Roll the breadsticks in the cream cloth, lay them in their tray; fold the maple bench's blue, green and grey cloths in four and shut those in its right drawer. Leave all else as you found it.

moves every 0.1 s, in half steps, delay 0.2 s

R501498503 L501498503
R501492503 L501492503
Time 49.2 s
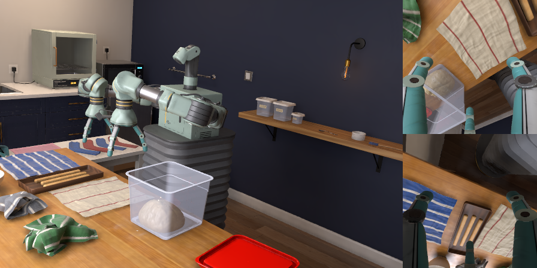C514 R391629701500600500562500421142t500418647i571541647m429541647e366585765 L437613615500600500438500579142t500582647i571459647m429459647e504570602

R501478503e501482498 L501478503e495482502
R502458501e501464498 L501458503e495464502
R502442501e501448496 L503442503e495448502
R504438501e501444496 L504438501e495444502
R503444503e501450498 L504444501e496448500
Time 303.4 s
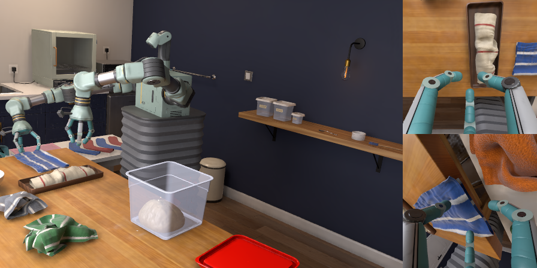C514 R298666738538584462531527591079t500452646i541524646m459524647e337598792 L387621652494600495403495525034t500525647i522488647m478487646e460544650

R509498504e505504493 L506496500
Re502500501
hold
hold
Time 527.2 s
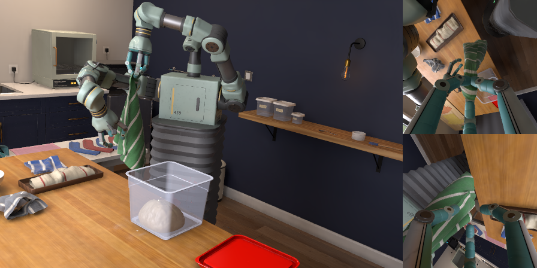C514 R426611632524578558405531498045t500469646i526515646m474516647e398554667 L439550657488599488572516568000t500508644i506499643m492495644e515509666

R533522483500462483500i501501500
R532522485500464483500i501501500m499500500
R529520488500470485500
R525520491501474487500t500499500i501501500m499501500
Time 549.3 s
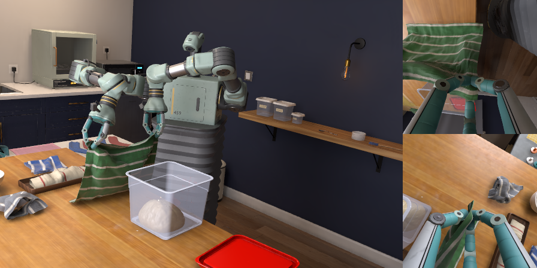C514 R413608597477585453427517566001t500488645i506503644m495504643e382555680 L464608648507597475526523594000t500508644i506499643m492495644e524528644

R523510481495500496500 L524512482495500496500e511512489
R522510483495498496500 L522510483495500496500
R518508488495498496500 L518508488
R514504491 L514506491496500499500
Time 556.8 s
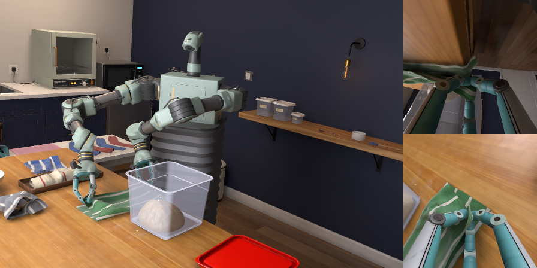C514 R409662599520577440435557551000t500488645i505504644m495504643e368600697 L461662652536576446535543583000t500508644i506499643m492495644e489580650

hold
R501496503501506496500
R501496503506512491500
R501496503508520484500
R502496501510526480500
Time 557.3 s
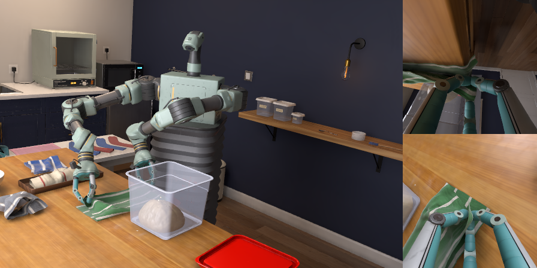C514 R408662599520578440438557553000t500488645i505504644m495504643e368600697 L461662652536576446535543583000t500508644i506499643m492495644e489580650

R500496500511532477500
R500496500511534477500
R500496500511532477500
R501496503511530477500
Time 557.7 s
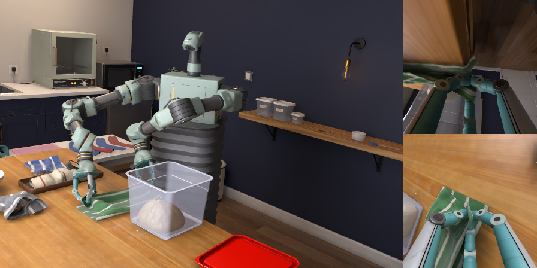C514 R408662599520579442454560565000t500488645i506504644m495504643e369601697 L461662652536576446535543583000t500508644i506499643m492495644e489580650

R501496503510526480500
R501496503508522484500
hold
hold
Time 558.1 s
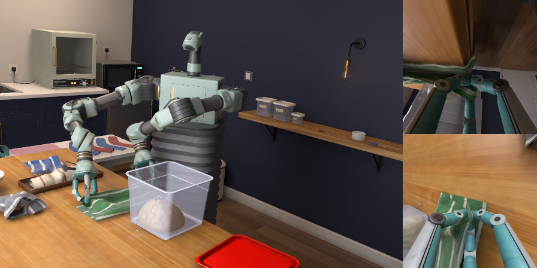C514 R408662599520580444472560575000t500488645i506504644m495504643e370602697 L461662652536576446535543583000t500508644i506499643m492495644e489580650

hold
R502496501500502500500
hold
hold
hold
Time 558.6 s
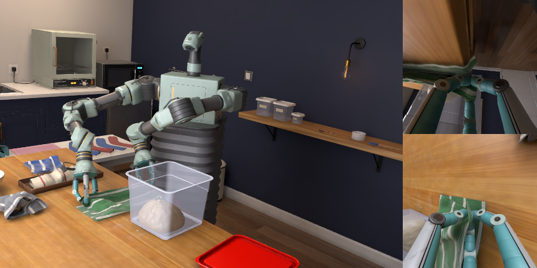C514 R408662599520580444475560576000t500488645i506504644m495504643e370602697 L461662652536576446535543583000t500508644i506499643m492495644e489580650

hold
R502496501 L502496501t500493496i489503494
Ri490494494 L504496500502500501500t500494497i490503495m511506494
Rt500509496i491494494m508495495 L504494500503500503500m510506494
R503496499t500507497i494496496m505497497 Lt500497499i494500498m507504497
R503494499t500500499i503501501m497501501 L504496500503500503500t500503501i502496501m499500500
R501494498t500496501i508504503m492504503 L504496500t500507502i507493503m495497502
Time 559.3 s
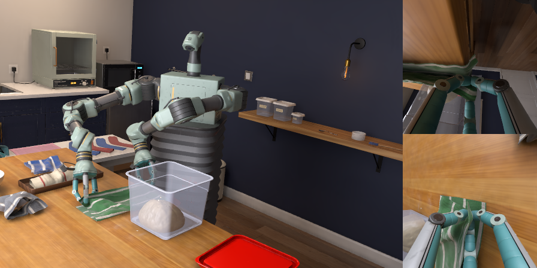C514 R407662599520580444476560577000t500488645i506504644m495504643e370602696 L461662652535577447534542584000t500509644i506500644m492495644e490580649

Rt500494502i510505503m490505503 L505496498503500503500t500508502i508492503m494496502
Rt500493502i509505502m491505502 L504494500t500507501i508494502m493496502
R503496499 L504494500
R503496499t500496500i504502500m496502500 L504494500501500503500t500504500i504498500m496498500
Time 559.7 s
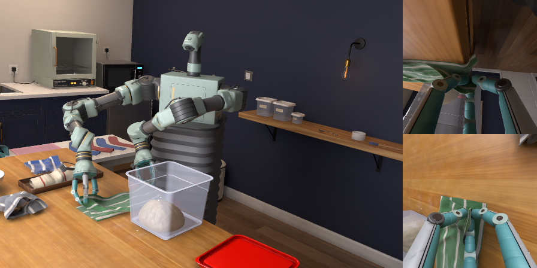C514 R407662598520580444476560577015t500484647i513507646m487508646e370602696 L462662651534578448534542584015t500516646i513493646m487492646e491580648

Ri503502500 L504496500503500503500t500504500i504498500m497498500
R502496501t500497500i503502500m497502500 L504496500t500504500i504498500m496498500
R500496500 L504496500503500503500
R496496505501500503500 L500496506507500505500
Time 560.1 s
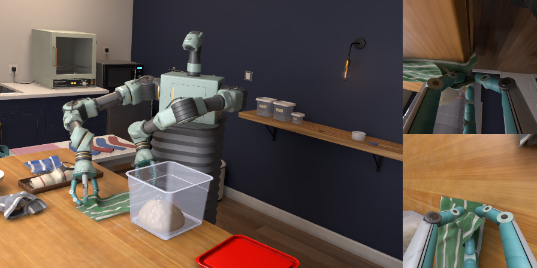C514 R407662598520580444476560577026t500479647i518510647m482510646e370602696 L462662651533579449533541585026t500521646i518490647m482490646e492579647

R489496511503500503500m499500500 L493496512510502508500
R483496517505500504500 L486498518513502511500
R480496518507502505500 L485500522512502513500
R480498518506502507500 L483500521514500514500
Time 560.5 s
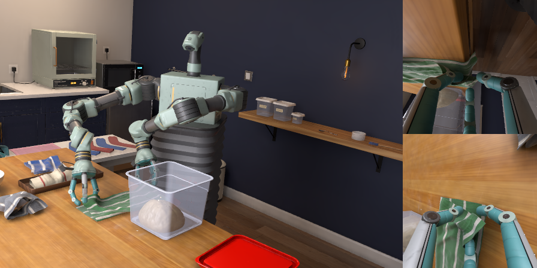C514 R406662598519581445475559577030t500477647i520511647m480512647e369601696 L461661652530582452532539586030t500523646i520488647m480489647e494580645

R482498519506502507500 L483500521514502514500
R482498519506500507500 L483498521515500512500
R482498519506500507500 L485498522515502512500
R482498519507500505500 L485498522513500511500
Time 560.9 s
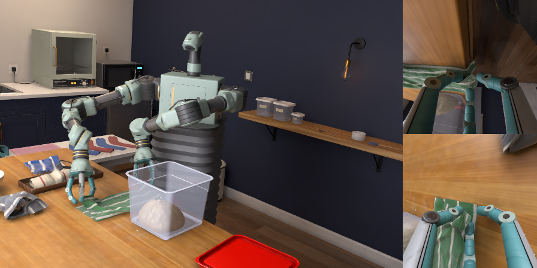C514 R402662601516583447474555579030t500477647i520511647m480511647e368599698 L458662655524587458530535589030t500523646i520488647m480489647e497582644

R481498520507502505500 L485500522512502513500
R482498519507502505500 L483500521514502514500e516528491
R482496519506502507500 L486498520514502514500
R486482514508500507500 L492484516514502514500
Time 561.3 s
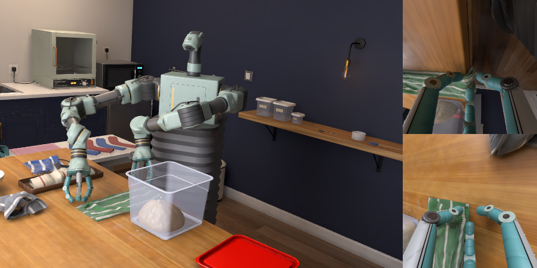C514 R398662604513586450473552581030t500477647i520511647m480511647e367598699 L454662659517592464528530591030t500523646i520488647m480489647e499584642

R491466512512500507500 L497468512514502514500
R495454507515500506500 L503458510514500514500
R498450506517500507500 L507454509515500512500
R498450506517502507500 L507452509513500511500
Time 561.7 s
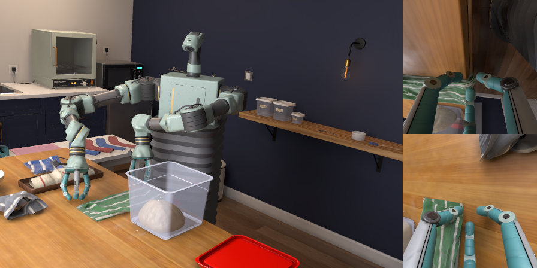C514 R396660606510588454471547584030t500477647i520511647m480511647e366594698 L452660661510595471527526593030t500523646i520488647m480489647e503585640

R498450506517502507500 L505450509512502513500
R499450508515502506500 L505450509512502513500
R500452506515500506500 L508452507512502513500
R500464506 L507466505510500508500
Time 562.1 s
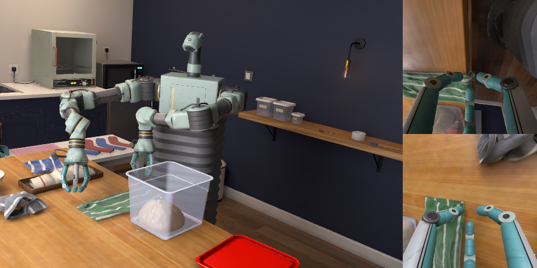C514 R395652607506592462470538588030t500477647i520511647m480511647e367588695 L453653663503597478526521594030t500523646i520488647m480489647e509582637

L505480504
hold
hold
hold
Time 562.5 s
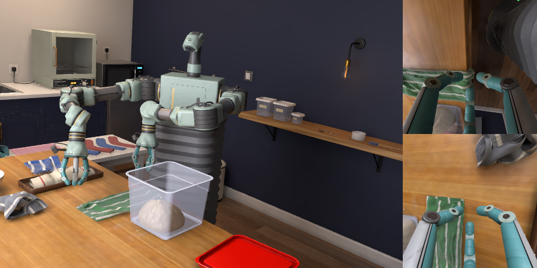C514 R394647607504594467470532590030t500477647i520511647m480511647e368585693 L453648663498598483525517595030t500523646i520488647m480489647e512581635

hold
R507492505t500499500m499501500 L513480499501498503500
R512490509501500503500t500498500i501501500 L526462493503496503500e529490488
R516484515m499501500 L539438488505492504500
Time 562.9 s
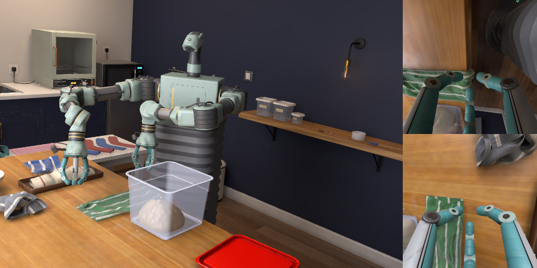C514 R394647608504594467470532590030t500477647i520511647m480511647e368585693 L453648663498599483525517595030t500523646i520488647m480489647e512581635

R518482520501502503500t500498500i502501500m499501500 L549422485507488503500
R521480523501502503500 L557408482509486504500
R523478524500502504500t500498500i502501500m498501500 L564398480509484504500
R524476527 L570392476509484506500e586450478
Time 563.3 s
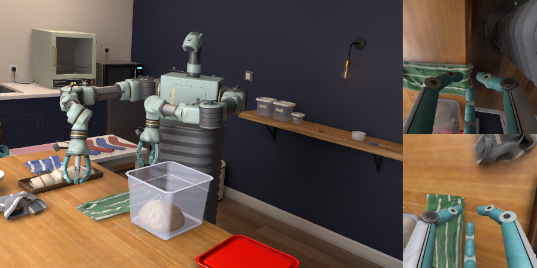C514 R396645610503595468470531590033t500475647i521512647m479512647e367583694 L459638661497599486521515597030t500523646i520488647m480489647e521576632

R528476528500502504500m498501500 L574390476509482504500
R529476531 L578394473509482504500
R531480531500502504500t500499500i501501500 L578402471509482504500
R529482529500502504500 L579416469507482503500
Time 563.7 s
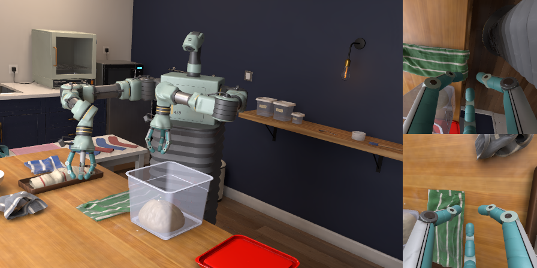C514 R400642614501595468470531590037t500473647i523513647m477513647e366581695 L469621658495599490511510599030t500523646i520488647m480489647e535567629

R529484529502502505500t500497500i503502500m497501500 L579428469506484502500
R530486527502502505500 L582442466504484501500
R532488528502502505500t500497500i503501500m497502500 L586452461502484501500
R533488526500502504500t500497500i503501500m497502500 L594460453500482500500e610486511
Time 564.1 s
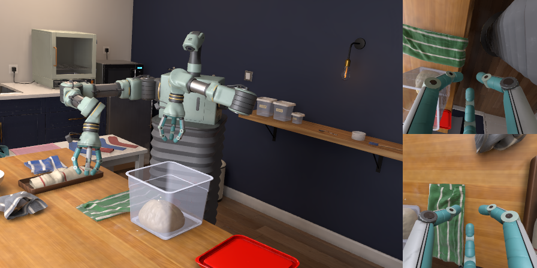C514 R404640618498595468470530591041t500471647i525514647m475514647e366579695 L482608653494600494501506600030t500523646i520488647m480489647e550560629

R535490525502502505500t500497500i503501500 L603464446500482500500
R538490524502504507500t500496500i503502500m497502500 L610466440500482500500
R541490523502504507500 L613466437502484501500
R541492521502504507500t500496500i503502500m497502500 L616470436502484501500
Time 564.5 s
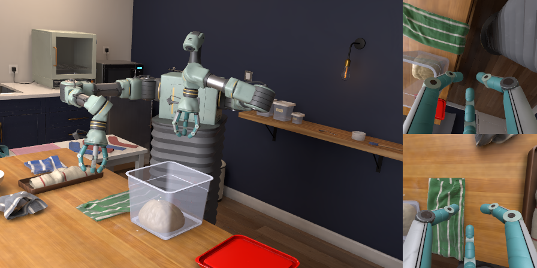C514 R408638622495595469470528591048t500468647i528516647m472516647e367578694 L497602645494600494492506599030t500523646i520488647m480489647e569558631

R543492521502504507500 L616472436502484501500
R545492522502504507500t500496500i504502500m496502500 L609476436500484500500
R545492522501504509500 L602478439500484500500
R548494521501502509500t500496500i504502500m496502500 L590480447500486500500
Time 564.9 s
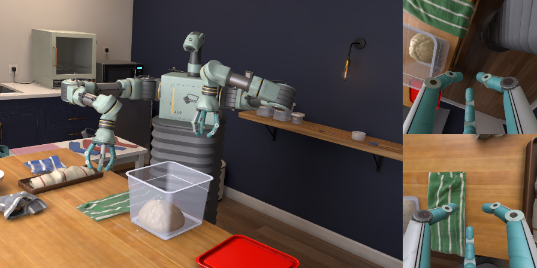C514 R415637625491595470472526592056t500463647i531518647m469518647e369576690 L515597635494600494483504598030t500523646i520488647m480489647e589556639

R549496522501502509500 L578482456500490500500
R551496523499502508500t500496500i504502500m496502500 L558486467500492500500
R552496525499502508500 L541490478
R558500527498502510500t500495500i505503500m495503500 L522494489
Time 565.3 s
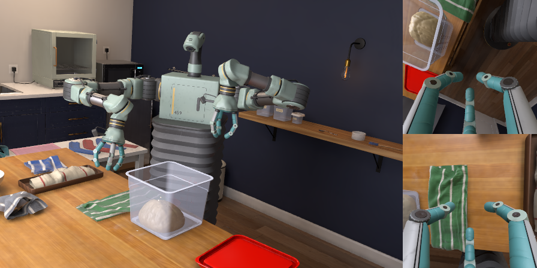C514 R422637629485594470472525593065t500459647i535520647m465520647e373575685 L530595626494600494476504597030t500523646i520488647m480489647e600555646

R565502532497502512500t500497500i503502500m497502500 L510496496
R577508535495502513500t500494500i505503500m495503500
R587512537494502515500t500497500i503502500m497502500
R597518538493502517500t500494500i506504500m494503500e606478417
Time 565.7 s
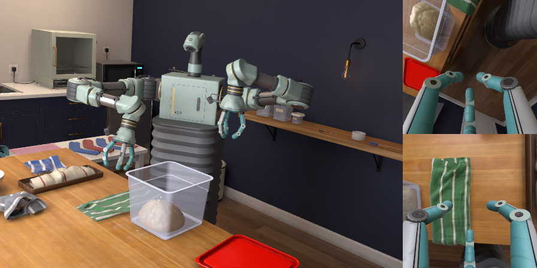C514 R432637633480593469471524593074t500455647i539522647m461522647e381573677 L534594624494600494474504597030t500523646i520488647m480489647e602555647

R602522541493502519500t500497500i503502500m497502500e627466413
R602526541491502518500t500493500i506504500m494504500e643460417
R599528537491502518500t500496500i504502500m496502500e652466425
R590532534492500516500t500493500i506504500m494504500e649476439
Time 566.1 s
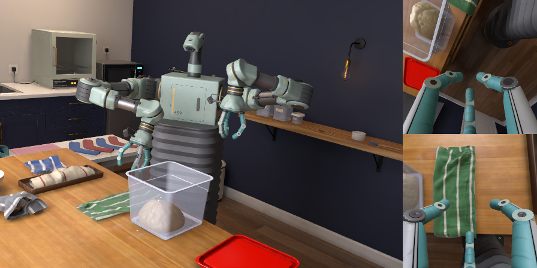C514 R447640639471589466470525592086t500449647i544525647m456525647e400569664 L534594624494600494474504597030t500523646i520488647m480489647e602555647

R580532527492500514500m496502500e641486453
R562532518493500512500t500494499i506503499m494503499e612500467
R545532511492502510500e591514478
R528534505493502508500m497502500
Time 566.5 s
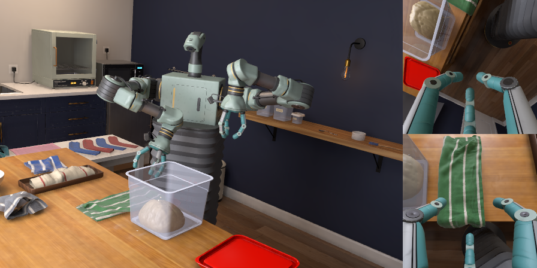C514 R461645644463584462468527591100t500441647i550529647m450529647e423565655 L534594624494600494474504597030t500523646i520488647m480489647e602555647

R518534498t500499500i501501500
R510536496496500505500
R509538495
R506542496497498503500
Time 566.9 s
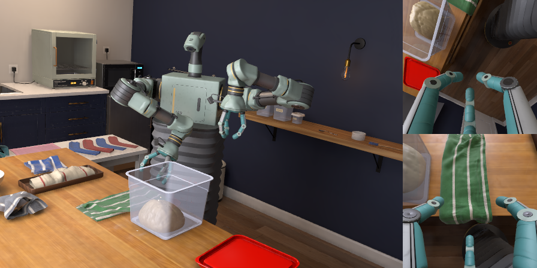C514 R466651644459581459468529590108t500438646i554531646m446531647e432569654 L534594624494600494474504597030t500523646i520488647m480489647e602555647

R505542493497500503500
R504542495497500503500
R504540495497500503500
R503538497
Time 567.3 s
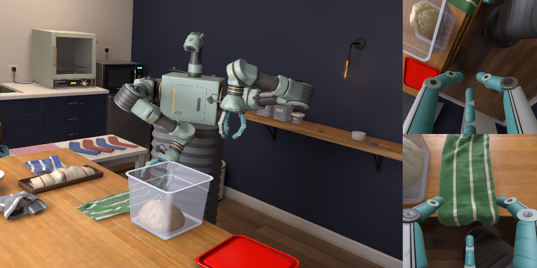C514 R467658643457580458467530589108t500438646i554531646m446531647e436574653 L534594624494600494474504597030t500523646i520488647m480489647e602555647

R503534497497500503500
R501528498
R501520498
R500512500
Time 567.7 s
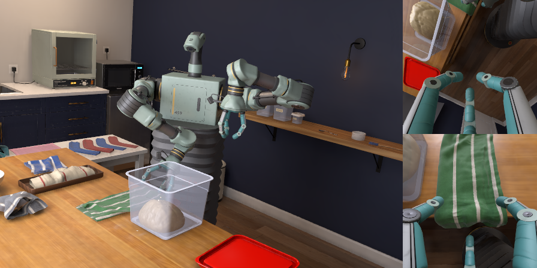C514 R468664642456578456466531589108t500438646i554531646m446531647e439579653 L534594624494600494474504597030t500523646i520488647m480489647e602555647

hold
hold
hold
hold
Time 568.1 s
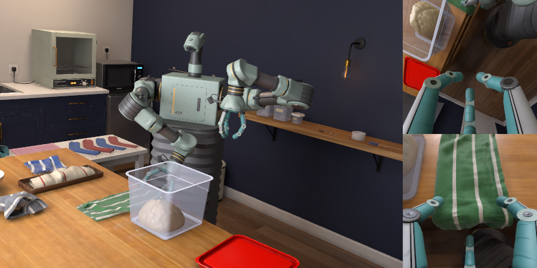C514 R468667641455578456466531589108t500438646i554531646m446531647e439581653 L534594624494600494474504597030t500523646i520488647m480489647e602555647

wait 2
R495498502 L494496504
L493496506
hold
R495496502
R497496503
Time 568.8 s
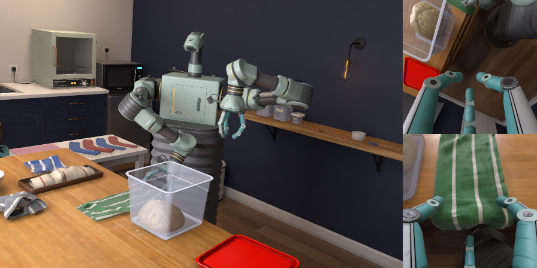C514 R468667641455578456466531589108t500438646i554531646m446531647e439581653 L533594624494600494474504597030t500523646i520488647m480489647e601555647

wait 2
R496498500497500501500
R493500497497500503500t500499500i501500500m499500500
R491500494496500505500
R490500494496500505500
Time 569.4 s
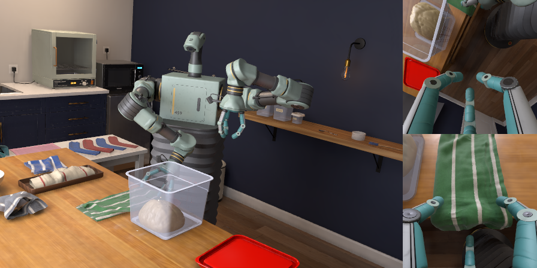C514 R467667641455578456466531589108t500438646i554531646m446531647e439580653 L533594624494600494474504597030t500523646i520488647m480489647e601555647

R488498491
R487498490
R483498489
R483498489
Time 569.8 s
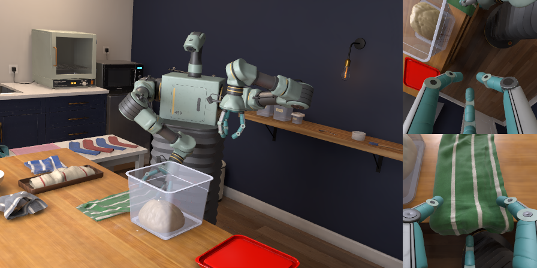C514 R466667639453576454465532588109t500437647i554531647m445531647e439580653 L533594624494600494474504597030t500523646i520488647m480489647e601555647

R482498486
R482498486
R482498486
R483496489
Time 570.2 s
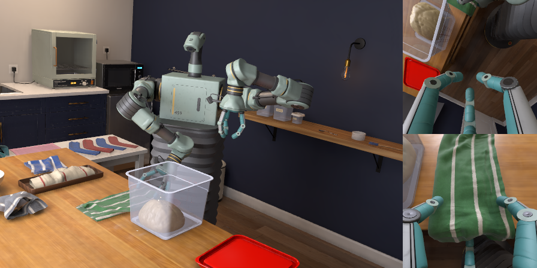C514 R463667637453576454465532588109t500437647i554531647m445531647e436580653 L533594624494600494474504597030t500523646i520488647m480489647e601555647

R488496493
hold
hold
hold
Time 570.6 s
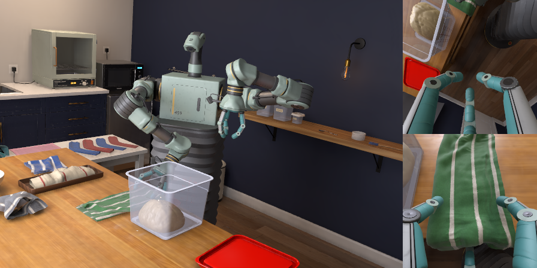C514 R461667635453576454465532588109t500437647i554531647m445531647e434579653 L533594624494600494474504597030t500523646i520488647m480489647e601555647

R499496502501500498500t500501500i499500500m501500500
R501494503501500496500t500505501i494497501m506497501
R502492505t500507501i491495501m509495501
R502492505501500496500t500506500
R502492505503500497500t500504500i495497500m507496500
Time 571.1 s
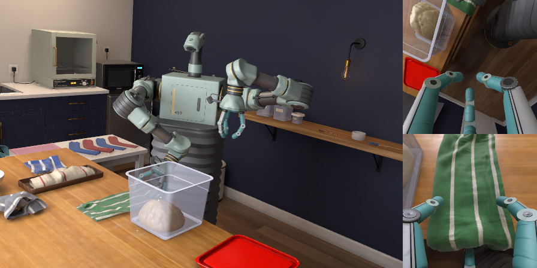C514 R461667635454576455466532588104t500440647i551530647m447531647e433579653 L533594624494600494474504597030t500523646i520488647m480489647e601555647

R502492505504500495500t500504500i496498500m507496500
R502492505504500495500t500504500i496498500m507496500
R500492506504500495500t500505499i496497499m507496499
R500492506t500505499i495497499m507496499
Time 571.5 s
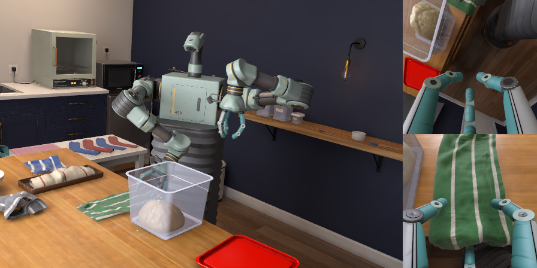C514 R462666635456578456466531589090t500446647i544526647m452527647e432579653 L533594624494600494474504597030t500523646i520488647m480489647e601555647

R502492505503500497500t500507499i494497499m508495499
R502492505504500495500t500507499i494497499m509495499
R502492505t500507499i494496499m509495499
R502492505504500495500t500506500i494496499m509495499
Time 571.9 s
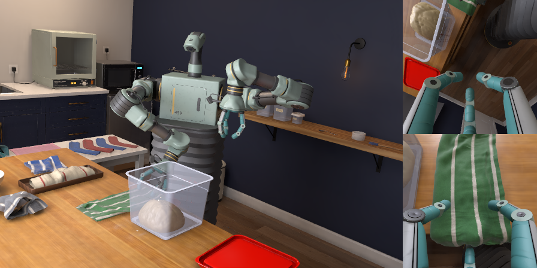C514 R463665636457580458467530590077t500454646i538522646m458524646e430578654 L533594624494600494474504597030t500523646i520488647m480489647e601555647

R500492504t500506500i494497499m509495499
R500492504503500497500t500505500i495497500m508495499
R500492504503500497500t500505500i496498500m508495499
R502492505504500495500t500504500i496498500m509495499
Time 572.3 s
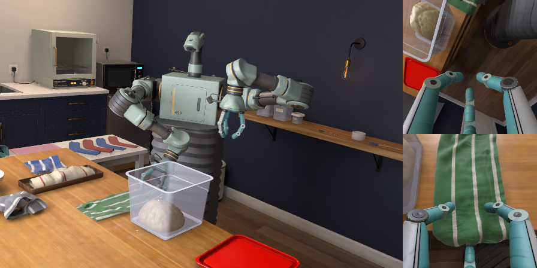C514 R463664637459582460468528590062t500462646i531518645m463521646e429578654 L533594624494600494474504597030t500523646i520488647m480489647e601555647

R502492505t500504500i496498500m509495499
R500494504504500495500t500504500i496498500m509495499
R500496504504500495500t500504500i496498500m508495499
R500496504505500493500t500504500i497498500m508495499
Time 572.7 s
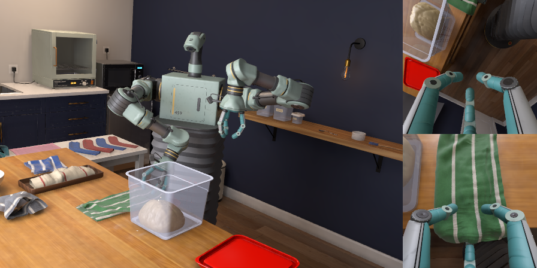C514 R464663637461584461468527591051t500467646i527516645m468519646e427577654 L533594624494600494474504597030t500523646i520488647m480489647e601555647

R500498504505500493500t500503499i497498499m509495498
R500498504505500493500t500503499i497498499
R500498504505500493500t500503499i497498499m508496498
R500496504505500493500t500502500m507496499
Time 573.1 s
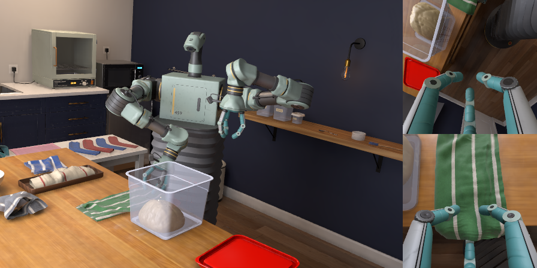C514 R464663638464586464469525592042t500472645i523513645m471516646e425578655 L533594624494600494474504597030t500523646i520488647m480489647e601555647

R500496504505500493500t500502500i498499500
R500498504504500495500t500502500i498499500m505497499
R500498504506500496500t500502500i498499500m505497499
R500498504506500496500t500502500i498499500
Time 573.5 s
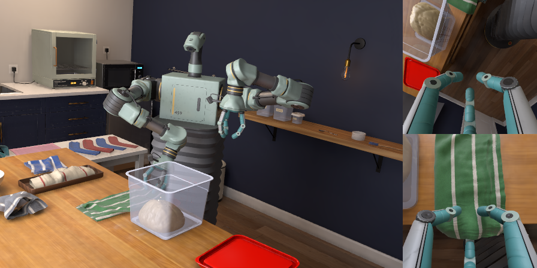C514 R465663638467588467470524592035t500474645i520512644m476514645e422578655 L533594624494600494474504597030t500523646i520488647m480489647e601555647

R502498505507500494500t500502500i498499500m505497499
R502498505505500493500t500502500i498499500
R502498505505500493500t500502500i498499500m504498499
R502498507504500495500t500503500i497498500m504498499
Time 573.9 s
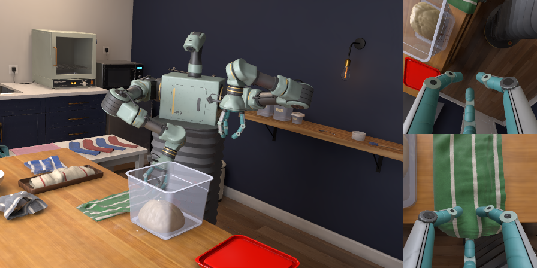C514 R465663639469590470470521593029t500477645i518511644m479512645e420579656 L533594624494600494474504597030t500523646i520488647m480489647e601555647

R502498507504500495500t500504500i496498499m504498499
Rt500502502i500500502m502499502
R502498505504500495500t500508502i497498503m505497503
Rt500499501i500500501m499500501
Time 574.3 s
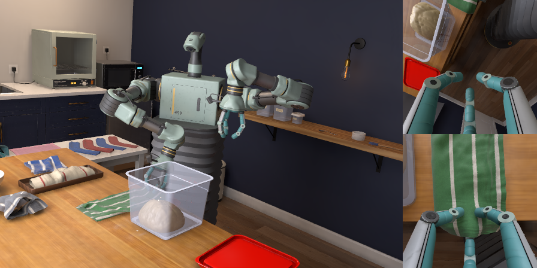C514 R466663639472592472471520594021t500481645i515509644m484509644e419579656 L533594624494600494474504597030t500523646i520488647m480489647e601555647

R502498505504500495500t500507497i490494496m508495496
Rt500512494i484490491m515491491
R500498506503500497500t500513495i484491492m515491492
R502498505503500497500i490495495
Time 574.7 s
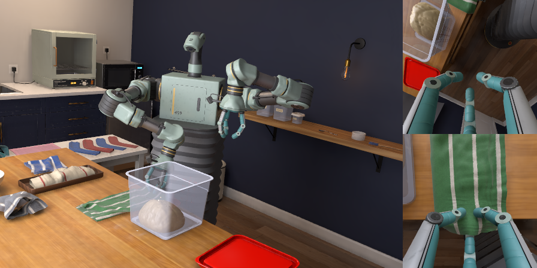C514 R466664640474593474471518594010t500486645i510506644m489506644e418580656 L533594624494600494474504597030t500523646i520488647m480489647e601555647

R502498505503500497500i490496495m510495495
Rt500507497
R500496504501500498500i490495494
Ri489495494m511495494
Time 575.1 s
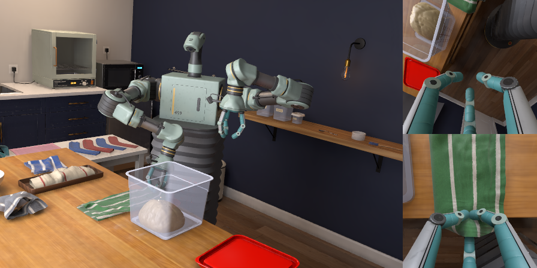C514 R467664640475594476472517594001t500490644i507503643m492504643e417580657 L533594624494600494474504597030t500523646i520488647m480489647e601555647

Rt500508496
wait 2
Rm512494494
hold
R497496501
R496492500501500498500i488495493
R493486497503500497500
R490480494504500495500
